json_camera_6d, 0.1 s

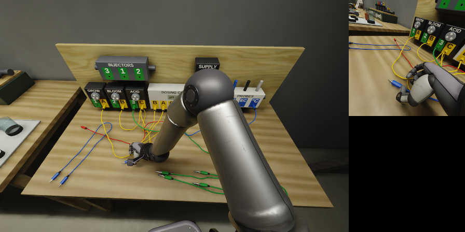R -189 182 610, -51 72 47, -40 -68 61, 13, tips 14 22 90, 14 57 92, 6 36 62, -8 34 55. Base. Head -12 48. Camera 603, 0 -67 -74
{"arm": {"position": [-0.189, 0.182, 0.610], "rotation": [-0.762, -0.125, -0.635, -0.399, -0.682, 0.613], "gripper": 0.013, "thumb": [0.014, 0.022, 0.090], "index": [0.014, 0.057, 0.092], "middle": [0.006, 0.036, 0.062], "ring": [-0.008, 0.034, 0.055]}, "base": [0.000, 0.000, 0.000], "head": [-0.209, 0.836]}

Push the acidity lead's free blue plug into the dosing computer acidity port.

{"arm": {"position": [-0.200, 0.197, 0.621], "rotation": [-0.761, -0.125, -0.637, -0.400, -0.683, 0.611], "gripper": 0.013, "thumb": [0.013, 0.021, 0.090], "index": [0.014, 0.058, 0.092], "middle": [0.006, 0.036, 0.062], "ring": [-0.008, 0.034, 0.055]}, "base": [0.000, 0.000, 0.000], "head": [-0.208, 0.836]}
